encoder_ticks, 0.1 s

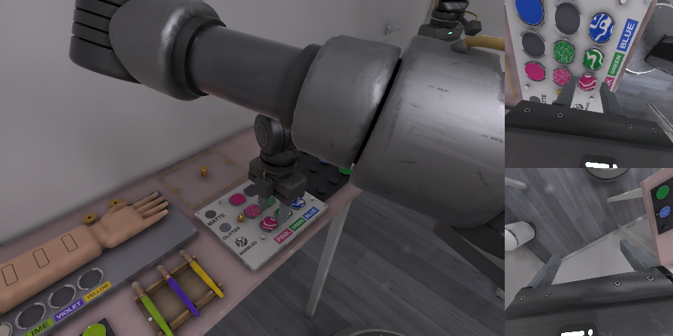R joints 120 36 -117 109 -75 20 159, 506 -278 229, 0 0 -100, 0 100 0, 110. L joints 97 36 -121 131 -66 -12 -73, 384 250 46, 0 0 -100, -96 -29 0, 43. Torso joints 720. Base. Camera 20 497 521, 69 -37 -63, -45 -89 2
3417,2460,722,3283,1194,2281,3861,110,3155,2459,676,3534,1299,1911,1222,43,720,0,0,2048

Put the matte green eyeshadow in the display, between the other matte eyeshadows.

3417,2461,722,3281,1194,2282,3858,110,3174,2371,706,3508,1291,1958,1289,43,719,0,0,2048
